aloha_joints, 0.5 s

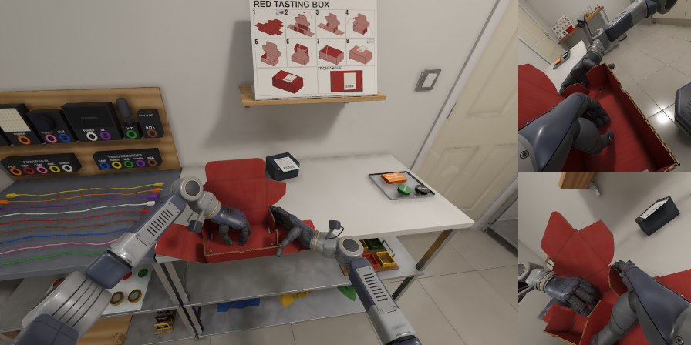R joints 59 25 -64 78 106 -52 -3, 534 -91 871, -2 99 -13, 100 2 4, 96, tips 15 -37 106, 21 130 107, 4 130 108, -13 131 104, -31 125 83. L joints 18 60 -61 63 83 -80 -54, 528 13 836, -8 -1 -100, -2 100 -1, 16, tips 15 -32 123, 21 -63 125, 4 -63 124, -12 -66 122, -28 -68 109. Torso joints 519. Base. Head -7 36. Camera 119 -12 1397, 81 -10 -58, -12 -99 0
[0.313, 1.055, -1.057, 1.091, 1.449, -1.396, -0.944, 0.17, 0.015, -0.032, 0.123, 0.021, -0.063, 0.125, 0.004, -0.063, 0.124, -0.012, -0.066, 0.122, -0.028, -0.068, 0.109, 1.030, 0.428, -1.111, 1.366, 1.851, -0.904, -0.051, 1.00, 0.015, -0.037, 0.106, 0.021, 0.130, 0.107, 0.004, 0.130, 0.108, -0.013, 0.131, 0.104, -0.031, 0.125, 0.083, 0.519, 0.000, 0.000, 0.000, -0.120, 0.621]

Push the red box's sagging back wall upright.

[0.309, 1.049, -1.062, 1.070, 1.444, -1.394, -0.955, 0.22, 0.015, -0.030, 0.124, 0.021, -0.064, 0.125, 0.004, -0.064, 0.125, -0.012, -0.066, 0.122, -0.028, -0.068, 0.109, 0.989, 0.424, -1.083, 1.307, 1.903, -0.909, -0.111, 1.00, 0.015, -0.032, 0.110, 0.021, 0.127, 0.108, 0.004, 0.128, 0.109, -0.013, 0.125, 0.110, -0.029, 0.120, 0.089, 0.518, 0.000, 0.000, 0.000, -0.120, 0.621]
